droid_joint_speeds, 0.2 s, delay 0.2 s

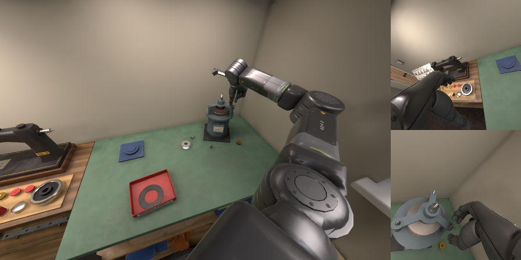R joints 89 86 -80 84 -127 87 -107, 396 -678 281, 0 0 -100, 24 -97 0, 33, tips 14 23 125, 24 71 126, 6 71 125, -10 41 65, -22 39 58. L joints 111 38 -85 95 -104 86 -122, 530 146 418, 0 0 -100, -100 0 0, 96, tips 15 12 123, 21 -106 124, 4 -106 125, -13 -107 122, -28 -104 102. Torso joints 352. Base. Head -44 40. Camera 57 -62 653, 54 -53 -65, -69 -72 1

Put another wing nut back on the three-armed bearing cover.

[-0.08, -0.18, 0.05, 0.42, 0.02, 0.04, 0.12, 0.66, 0.000, 0.000, 0.000, 0.000, 0.000, 0.000, 0.000, 0.000, 0.000, 0.000, 0.000, 0.000, 0.000, 0.000, 0.000, 0.00, -0.01, 0.00, -0.01, 0.00, 0.00, 0.00, 0.00, 0.000, 0.000, 0.000, 0.000, 0.000, 0.000, 0.000, 0.000, 0.000, 0.000, 0.000, 0.000, 0.000, 0.000, 0.000, 0.000, 0.000, 0.000, 0.00, 0.00, 0.00]
